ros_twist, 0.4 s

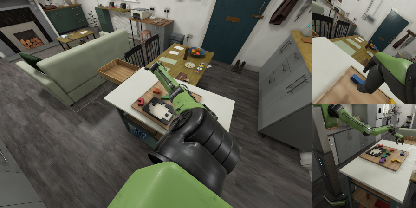R 504 -683 129, 5 -16 -99, 17 -97 17, 24, tips 15 20 124, 15 73 125, 6 44 74, -10 40 66. Base. Head -53 52. Camera 96 -61 695, 37 -50 -78, -80 -60 0

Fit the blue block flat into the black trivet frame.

twist: {linear: {x: -0.020, y: -0.088, z: 0.029}, angular: {x: 0.39, y: -0.04, z: -0.32}}
gripper: {position: 0.024}
thumb: {thumb_x: 0.000, thumb_y: 0.000, thumb_z: 0.000}
index: {index_x: 0.000, index_y: 0.000, index_z: 0.000}
middle: {middle_x: 0.000, middle_y: 0.000, middle_z: 0.000}
ring: {ring_x: 0.000, ring_y: 0.000, ring_z: 0.000}
cmd_vel: {linear: {x: 0.000, y: 0.000}, angular: {z: 0.000}}
head: {pan: 0.00, tilt: 0.00}
